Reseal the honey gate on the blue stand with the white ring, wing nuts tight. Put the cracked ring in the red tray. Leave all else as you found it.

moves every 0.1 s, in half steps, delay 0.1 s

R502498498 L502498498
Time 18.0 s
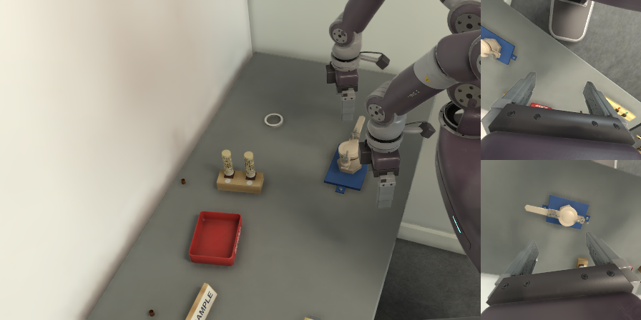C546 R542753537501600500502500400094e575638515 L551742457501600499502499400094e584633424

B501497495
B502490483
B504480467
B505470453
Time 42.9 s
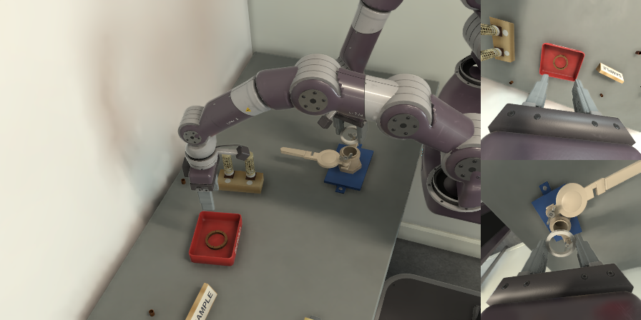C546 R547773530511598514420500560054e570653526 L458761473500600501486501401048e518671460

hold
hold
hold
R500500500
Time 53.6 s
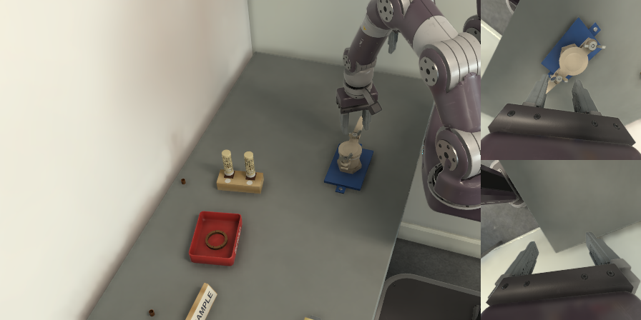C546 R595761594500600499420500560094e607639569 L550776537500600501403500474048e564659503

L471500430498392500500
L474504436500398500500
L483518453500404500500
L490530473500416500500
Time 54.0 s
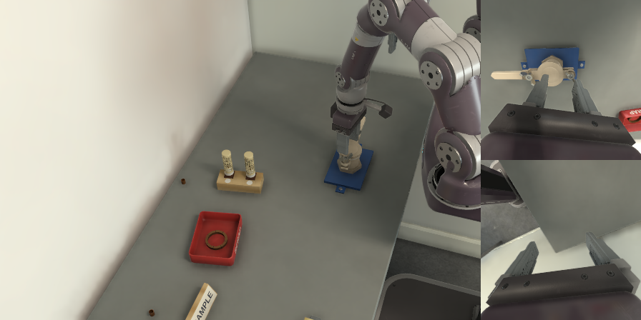C546 R595761594500600499420500560094e607639569 L544777523500600500452500413048e559656497

L497534488500434500500
L500528496500452500488
L502516498500476500500
R502498496 L502504498500494500464
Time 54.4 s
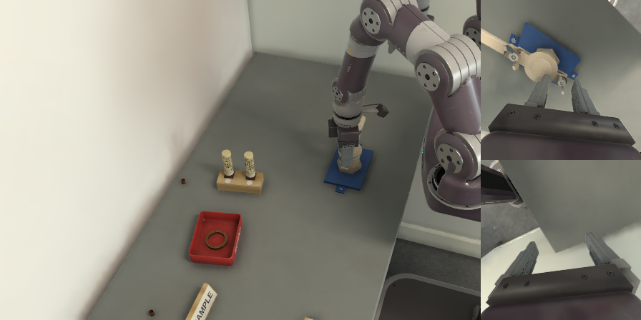C546 R595761594500600499420500560094e607639569 L543784520500600499502499400036e556661498

hold
hold
hold
L500498500502518500500
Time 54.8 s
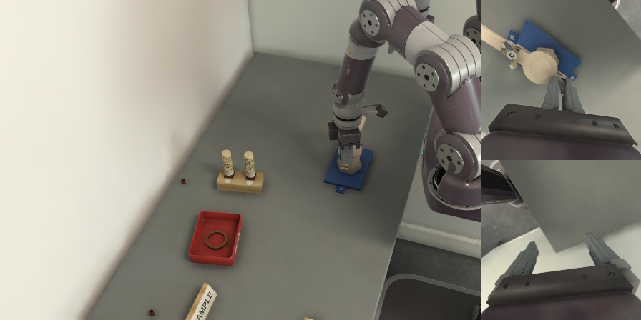C546 R595761594500600499420500560094e607639569 L543784519500600499505499400013e556662498

L500498500502560502500
L498498500502594502500
L498498500502606502500
L498498500500608502500
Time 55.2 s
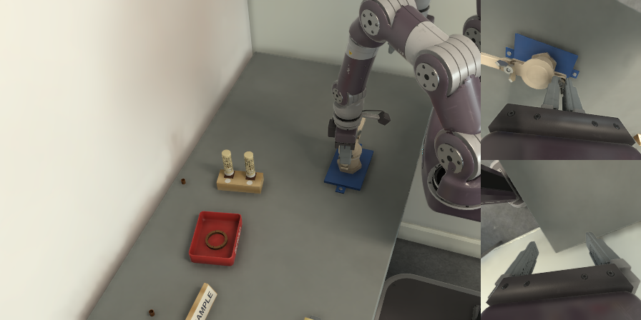C546 R595761594500600499420500560094e607639569 L543784519500600499466499406013e556662498

L498498500500608502500
L500498500500610502500
L500498500500610502500
L500498500500610502500
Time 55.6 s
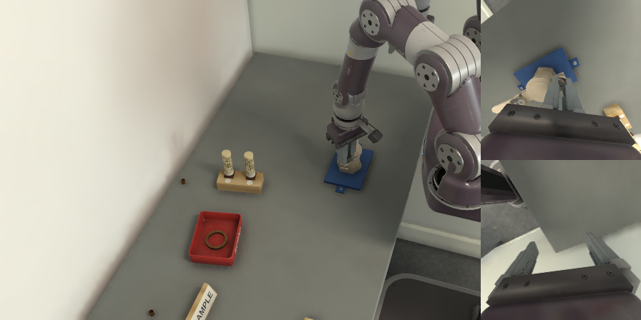C546 R595761594500600499420500560094e607639569 L543785519500600499409500458013e556662498

L500498500500612502500
L500498500500612502500
L500498500500612500500
L500498500500598500500
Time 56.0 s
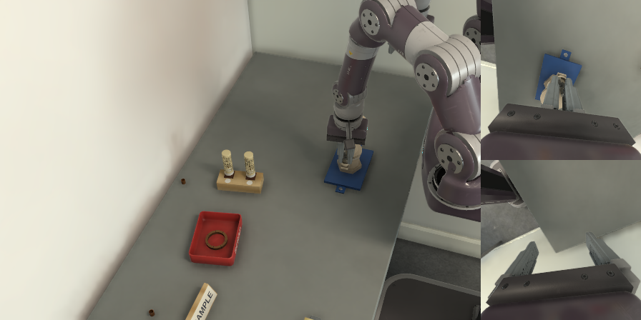C546 R595761594500600499420500560094e607639569 L543785519500600500407500536013e556662498

L500498500500556502500
hold
hold
L500498500500506500500
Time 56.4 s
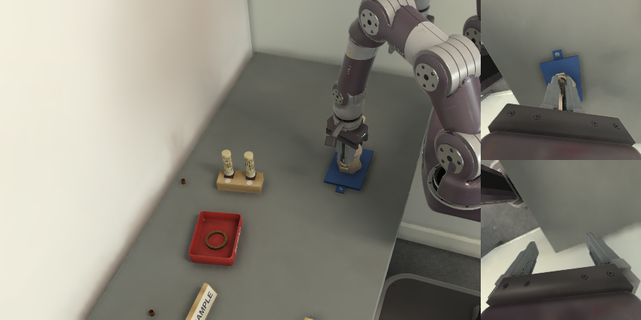C546 R595761594500600499420500560094e607639569 L543785519500600500429500570013e556662498

L500498500500502500535
hold
hold
hold
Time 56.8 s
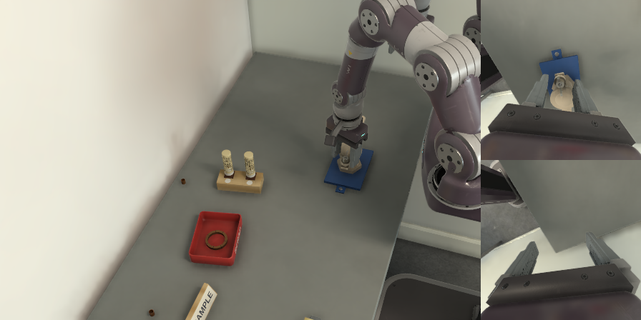C546 R595761594500600499420500560094e607639569 L543784520500600500429500570048e556662498

L502496498502498500500
L502486498502476500500
L500474498500454500500
L500464498500436500500
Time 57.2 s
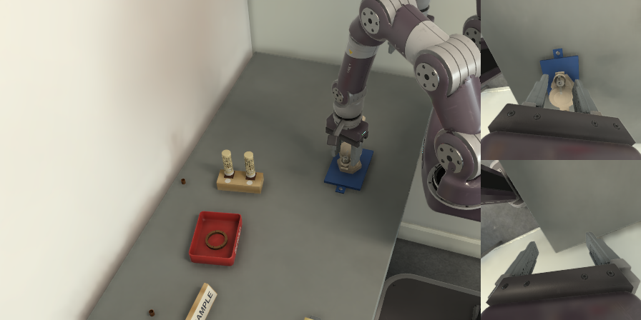C546 R595761594500600499420500560094e607639569 L543783520500600500421500561048e556661498

L504462502500422500500
L511474519500412500500
L518490537500404500500
L521496547500400498500
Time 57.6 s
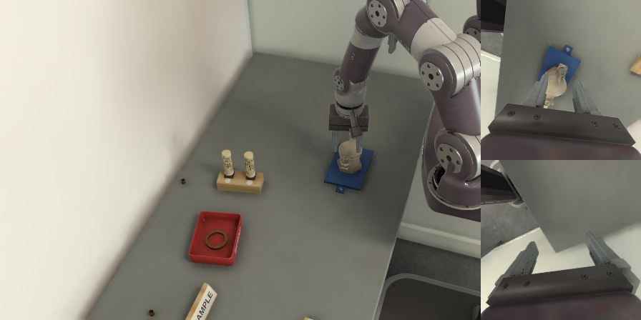C546 R595761594500600499420500560094e607639569 L544776523499600500400499505048e559656496

L521498549502398498500
L521500547502396500500
L521500547502398500500
L521500545502400498500
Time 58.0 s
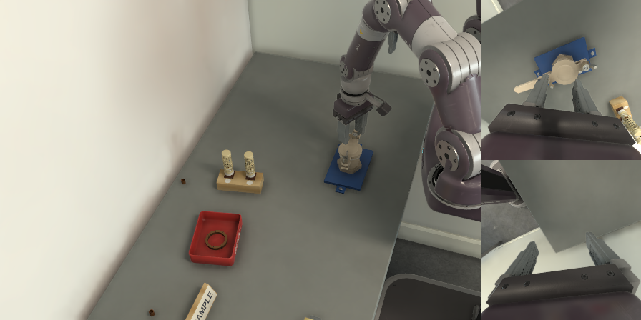C546 R595761594500600499420500560094e607639569 L548777534499600499425499434048e563658501

L518506537502402498500
L511518521502412500500
L504530506502424500500
L502530498502438498500
